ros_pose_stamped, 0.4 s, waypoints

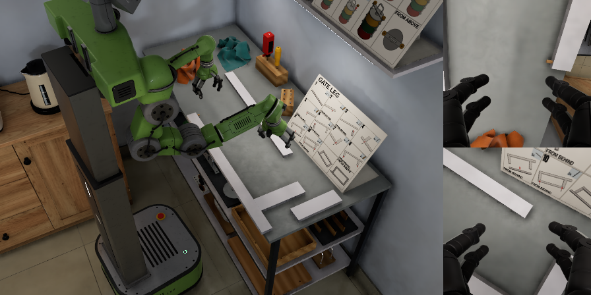R 553 -251 157, 34 16 -93, 42 -91 0, 90, tips 18 -53 147, 18 53 146, -18 53 147, -18 -53 146. L 512 210 103, 0 0 -100, -100 -1 0, 80, tips 18 48 147, 18 -48 146, -18 -48 146, -18 48 147. Base. Camera -330 -1198 1463, 37 57 -73, 83 -55 -1
right_pose: {position: {x: 0.5533, y: -0.2507, z: 0.1566}, orientation: {x: -0.959, y: -0.212, z: -0.185, w: 0.043}}
right_gripper: {position: 0.0895}
right_thumb: {thumb_x: 0.0184, thumb_y: -0.0526, thumb_z: 0.1466}
right_index: {index_x: 0.0184, index_y: 0.0529, index_z: 0.1462}
right_middle: {middle_x: -0.0184, middle_y: 0.0529, middle_z: 0.1469}
right_ring: {ring_x: -0.0184, ring_y: -0.0528, ring_z: 0.1462}
left_pose: {position: {x: 0.5122, y: 0.2096, z: 0.1025}, orientation: {x: -0.709, y: 0.705, z: 0.002, w: 0.000}}
left_gripper: {position: 0.0801}
left_thumb: {thumb_x: 0.0180, thumb_y: 0.0479, thumb_z: 0.1468}
left_index: {index_x: 0.0184, index_y: -0.0482, index_z: 0.1462}
left_middle: {middle_x: -0.0184, middle_y: -0.0483, middle_z: 0.1464}
left_ring: {ring_x: -0.0184, ring_y: 0.0477, ring_z: 0.1466}
base: {forward: 0.0000, left: 0.0000, turn_left: 0.000}

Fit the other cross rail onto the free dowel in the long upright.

right_pose: {position: {x: 0.5520, y: -0.2499, z: 0.1577}, orientation: {x: -0.958, y: -0.213, z: -0.186, w: 0.042}}
right_gripper: {position: 0.0900}
right_thumb: {thumb_x: 0.0184, thumb_y: -0.0528, thumb_z: 0.1466}
right_index: {index_x: 0.0184, index_y: 0.0532, index_z: 0.1462}
right_middle: {middle_x: -0.0184, middle_y: 0.0532, middle_z: 0.1469}
right_ring: {ring_x: -0.0184, ring_y: -0.0531, ring_z: 0.1462}
left_pose: {position: {x: 0.5110, y: 0.2104, z: 0.1030}, orientation: {x: -0.712, y: 0.702, z: 0.000, w: -0.002}}
left_gripper: {position: 0.0799}
left_thumb: {thumb_x: 0.0179, thumb_y: 0.0477, thumb_z: 0.1468}
left_index: {index_x: 0.0184, index_y: -0.0486, index_z: 0.1462}
left_middle: {middle_x: -0.0184, middle_y: -0.0484, middle_z: 0.1465}
left_ring: {ring_x: -0.0184, ring_y: 0.0470, ring_z: 0.1463}
base: {forward: 0.0502, left: -0.0239, turn_left: 0.069}
